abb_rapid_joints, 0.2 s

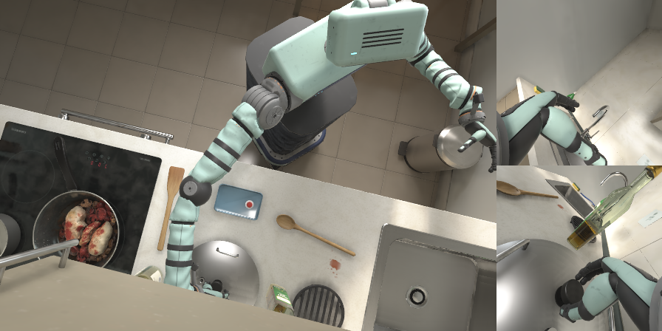R joints 41 84 -20 41 142 -95 -39, 473 -648 56, 0 0 -100, 86 52 0, 47, tips 13 9 104, 18 69 105, 3 69 105. L joints 18 37 6 130 53 -37 107, 510 209 216, 43 -89 17, -89 -44 -7, 81, tips 13 10 103, 18 -89 104, 3 -89 105. Torso joints 219. Base. Camera 263 -399 1046, -8 5 -100, 51 86 0
T_ROB_R: MoveAbsJ [41.3,83.7,-20.1,41.4,142.1,-94.5,-38.9], vmax, fine, tool0;
T_ROB_R: g_MoveTo 47.2;
T_ROB_R: Set_thumb [12.8,9.1,104.4];
T_ROB_R: Set_index [17.6,68.9,105.4];
T_ROB_R: Set_middle [3.3,69.1,105.1];
T_ROB_L: MoveAbsJ [17.8,36.6,6.3,129.7,53.1,-36.8,106.6], vmax, fine, tool0;
T_ROB_L: g_MoveTo 80.6;
T_ROB_L: Set_thumb [12.7,10.3,103.3];
T_ROB_L: Set_index [17.8,-89.0,104.3];
T_ROB_L: Set_middle [3.4,-89.5,105.3];
Set_torso [218.6];
Set_base [0.0,0.0,0.0];

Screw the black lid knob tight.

T_ROB_R: MoveAbsJ [41.3,83.7,-20.1,41.6,142.0,-94.4,-38.7], vmax, fine, tool0;
T_ROB_R: g_MoveTo 44.8;
T_ROB_R: Set_thumb [12.8,11.7,104.4];
T_ROB_R: Set_index [17.6,66.4,105.4];
T_ROB_R: Set_middle [3.3,66.6,105.1];
T_ROB_L: MoveAbsJ [17.9,36.6,6.3,129.6,53.1,-36.8,106.6], vmax, fine, tool0;
